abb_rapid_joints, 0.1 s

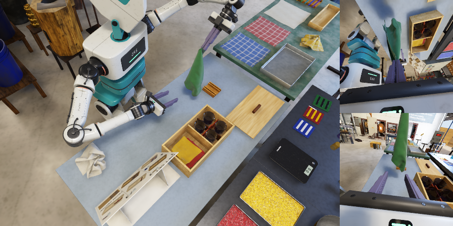R joints 70 63 -87 129 -74 19 -34, 392 -11 194, 22 91 -36, 97 -23 0, 61. L joints 129 46 -110 68 154 -102 105, 452 207 421, -20 -64 -74, 95 -30 0, 2. Torso joints 369. Base. Camera 757 -686 1211, -26 48 -84, 85 53 4
T_ROB_R: MoveAbsJ [70.2,63.5,-86.5,128.9,-73.7,18.9,-34.4], vmax, fine, tool0;
T_ROB_R: g_MoveTo 60.5;
T_ROB_L: MoveAbsJ [128.7,46.3,-109.5,67.7,154.1,-101.7,104.7], vmax, fine, tool0;
T_ROB_L: g_MoveTo 2.0;
Set_torso [369.4];
Set_base [0.0,0.0,0.0];

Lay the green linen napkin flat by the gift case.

T_ROB_R: MoveAbsJ [77.4,61.6,-93.5,132.6,-99.3,16.9,-5.2], vmax, fine, tool0;
T_ROB_R: g_MoveTo 79.5;
T_ROB_L: g_MoveTo 1.0;
Set_base [0.0,0.1,0.0];
